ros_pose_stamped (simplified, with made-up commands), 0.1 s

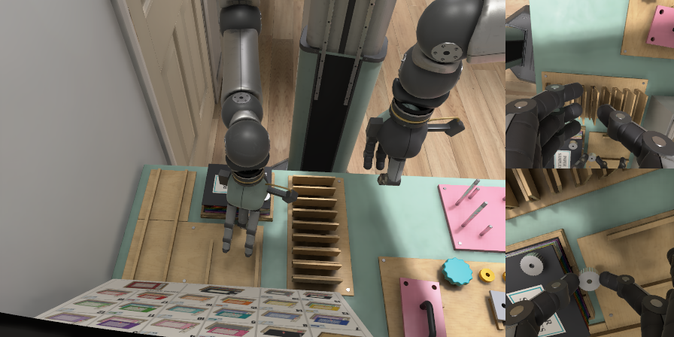R 431 -118 75, 2 0 -100, 100 -1 2, 20, tips 0 -20 145, 23 84 142, 0 17 146, -23 89 140. L 353 119 217, 1 0 -100, 98 20 1, 15, tips 0 17 145, 23 -16 147, 0 -15 147, -23 -16 147. Base. Camera 793 0 783, -55 -17 -82, -26 96 -2
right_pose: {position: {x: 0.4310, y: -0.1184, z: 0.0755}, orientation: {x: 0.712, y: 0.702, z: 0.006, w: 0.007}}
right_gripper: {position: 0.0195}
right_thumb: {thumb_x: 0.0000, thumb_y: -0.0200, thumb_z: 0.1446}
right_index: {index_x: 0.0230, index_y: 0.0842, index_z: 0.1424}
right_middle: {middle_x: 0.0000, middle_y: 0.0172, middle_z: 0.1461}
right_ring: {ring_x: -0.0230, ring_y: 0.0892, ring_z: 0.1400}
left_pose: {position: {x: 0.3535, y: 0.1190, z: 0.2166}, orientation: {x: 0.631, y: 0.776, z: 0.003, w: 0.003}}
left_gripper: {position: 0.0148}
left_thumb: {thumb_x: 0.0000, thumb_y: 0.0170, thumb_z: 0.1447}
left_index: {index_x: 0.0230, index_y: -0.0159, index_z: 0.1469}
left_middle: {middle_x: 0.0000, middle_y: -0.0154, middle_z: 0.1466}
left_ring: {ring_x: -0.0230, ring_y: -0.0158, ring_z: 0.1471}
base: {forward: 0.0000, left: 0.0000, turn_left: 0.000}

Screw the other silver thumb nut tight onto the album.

right_pose: {position: {x: 0.4108, y: -0.1175, z: 0.0916}, orientation: {x: 0.543, y: 0.839, z: 0.002, w: 0.004}}
right_gripper: {position: 0.0048}
right_thumb: {thumb_x: 0.0000, thumb_y: -0.0133, thumb_z: 0.1423}
right_index: {index_x: 0.0230, index_y: 0.0821, index_z: 0.1435}
right_middle: {middle_x: 0.0000, middle_y: 0.0052, middle_z: 0.1420}
right_ring: {ring_x: -0.0230, ring_y: 0.0899, ring_z: 0.1396}
left_pose: {position: {x: 0.3534, y: 0.1190, z: 0.2166}, orientation: {x: 0.631, y: 0.776, z: 0.004, w: 0.003}}
left_gripper: {position: 0.0147}
left_thumb: {thumb_x: 0.0000, thumb_y: 0.0169, thumb_z: 0.1447}
left_middle: {middle_x: 0.0000, middle_y: -0.0159, middle_z: 0.1465}
left_ring: {ring_x: -0.0230, ring_y: -0.0159, ring_z: 0.1470}
base: {forward: -0.0001, left: -0.0001, turn_left: 0.000}
